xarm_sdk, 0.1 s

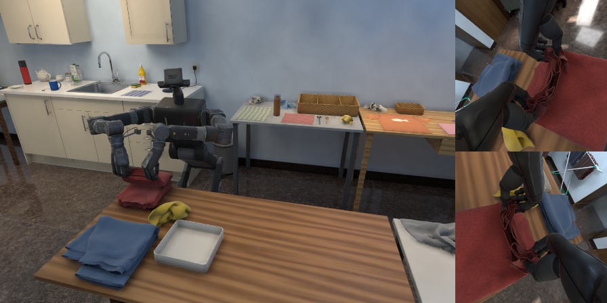R 572 -83 148, -22 -17 -96, 77 57 -27, 1, tips 18 44 122, 22 61 126, 4 59 125, -13 54 122, -27 56 109. L 571 72 147, -22 16 -96, -78 56 27, 1, tips 17 -42 123, 21 -59 126, 4 -57 125, -12 -52 122, -28 -54 110. Base. Camera 1687 714 843, -88 -23 -42, -24 97 -2
right.set_servo_cartesian([572.1, -82.8, 147.6, -164.2, 0.2, 126.7])
right.set_gripper_position(8)
right.move_thumb(18.0, 44.3, 122.0)
right.move_index(21.5, 61.2, 125.7)
right.move_middle(4.0, 59.2, 124.8)
right.move_ring(-12.5, 53.9, 122.0)
right.move_little(-27.2, 55.8, 109.3)
left.set_servo_cartesian([570.7, 72.3, 147.3, 164.2, -0.1, -125.4])
left.set_gripper_position(11)
left.move_thumb(16.7, -41.9, 122.7)
left.move_index(21.3, -58.9, 125.5)
left.move_middle(4.0, -57.4, 125.0)
left.move_ring(-12.3, -52.2, 122.0)
left.move_little(-27.9, -53.9, 109.5)
base.move(0.0, 0.0, 0.0)

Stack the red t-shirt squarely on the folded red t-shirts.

right.set_servo_cartesian([573.4, -83.2, 146.5, -163.9, 0.2, 126.7])
right.set_gripper_position(0)
right.move_thumb(18.2, 60.6, 114.3)
right.move_index(20.4, 45.5, 119.8)
right.move_middle(4.6, 54.4, 122.8)
right.move_little(-27.1, 55.7, 109.3)
left.set_servo_cartesian([571.9, 72.9, 145.6, 164.1, -0.1, -125.4])
left.set_gripper_position(0)
left.move_thumb(18.4, -62.1, 113.5)
left.move_index(20.2, -44.1, 119.6)
left.move_middle(4.7, -51.0, 122.0)
left.move_ring(-12.4, -52.2, 122.0)
left.move_little(-27.8, -53.9, 109.5)
base.move(0.0, -0.1, 0.0)
